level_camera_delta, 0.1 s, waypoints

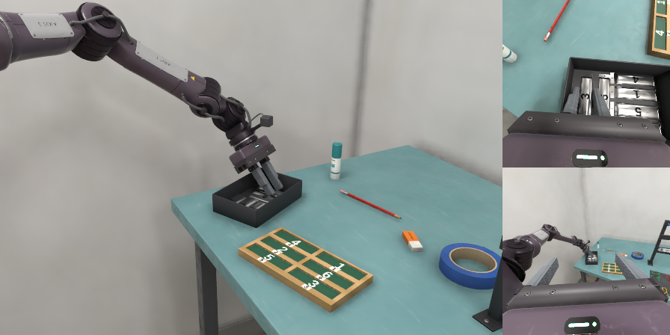R -317 87 519, 50 17 85, 86 2 -51, 110. L 53 535 1077, 52 78 -33, -58 4 -81, 25. Camera 1375, 0 41 91, 100 0 0

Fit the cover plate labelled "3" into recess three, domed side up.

R502500501500500500500 L500504500502502502495
